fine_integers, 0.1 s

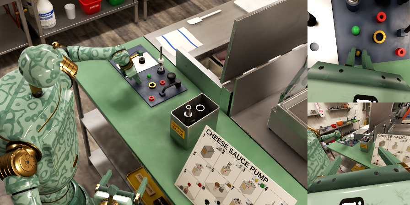R 436 -249 351, 17 97 -19, 98 -16 11, 110. L 317 546 26, 37 18 -91, 43 -90 0, 20. Base. Camera 641 -960 1450, -11 69 -72, 99 15 -1
43618,-24862,35090,-14406,-13435,-12996,11000,31740,54578,2607,-29095,-6583,-6315,2023,0,0,0

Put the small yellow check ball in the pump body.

43616,-24872,35099,-14403,-13438,-13001,11000,31745,54570,2573,-29099,-6580,-6322,2027,-6,-5,-1
